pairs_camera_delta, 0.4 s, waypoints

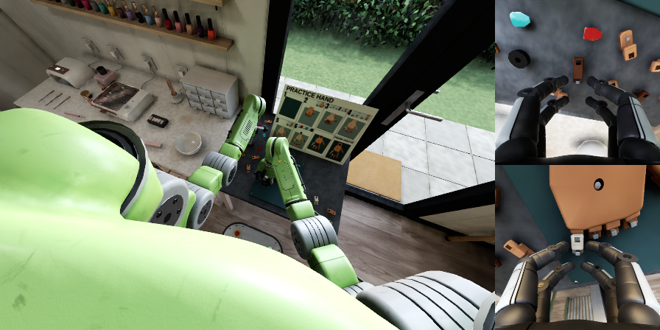R 82 72 817, -11 53 84, 77 58 -27, 24, tips 19 -20 146, 18 20 146, -18 12 146, -18 -12 146. L -7 -134 897, -14 42 90, -16 89 -44, 27, tips 18 21 147, 18 -22 147, -18 -21 147, -18 21 147. Base. Camera 794, 0 -44 -90

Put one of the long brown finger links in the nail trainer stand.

R: position x=+0 y=+0 z=-1 grip=-2 thumb thumb_x=+0 thumb_y=+0 thumb_z=+0 index index_x=+0 index_y=-1 index_z=+0 middle middle_x=+0 middle_y=+7 middle_z=+0 ring ring_x=+0 ring_y=-7 ring_z=+0 | L: position x=+0 y=+0 z=+0 grip=+1 thumb thumb_x=+0 thumb_y=+0 thumb_z=+0 index index_x=+0 index_y=+0 index_z=+0 middle middle_x=+0 middle_y=+0 middle_z=+0 ring ring_x=+0 ring_y=+0 ring_z=+0 | base forward=+0 left=+0 turn_left=+0.0
